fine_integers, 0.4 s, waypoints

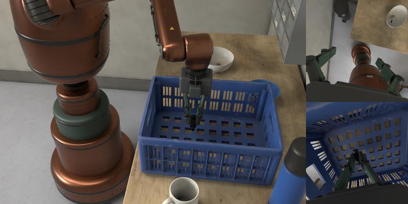R 602 -446 981, 1 0 -100, 100 1 1, 17. L 420 226 1247, 0 0 -100, 0 -100 0, 138. Camera 610 -1233 1737, -13 74 -66, 99 15 -3
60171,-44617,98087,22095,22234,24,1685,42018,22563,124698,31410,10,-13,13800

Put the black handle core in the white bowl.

61553,-35414,110808,21423,23128,-300,0,42026,22576,124687,31407,10,-1,13800
